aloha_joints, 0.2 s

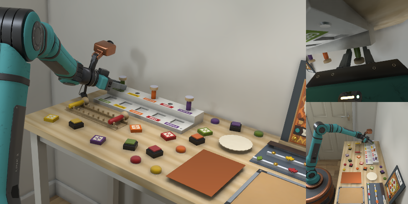R joints -30 21 100 -88 51 114, 894 289 854, 85 -40 -35, 43 90 0, 33. Base. Camera -275 -630 1380, 78 51 -37, 56 -83 5
[-0.532, 0.359, 1.754, -1.539, 0.890, 1.992, 0.30, 0.000, 0.000, 0.000]

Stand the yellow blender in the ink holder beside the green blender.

[-0.549, 0.329, 1.758, -1.439, 0.883, 1.896, 0.30, 0.000, 0.000, 0.000]
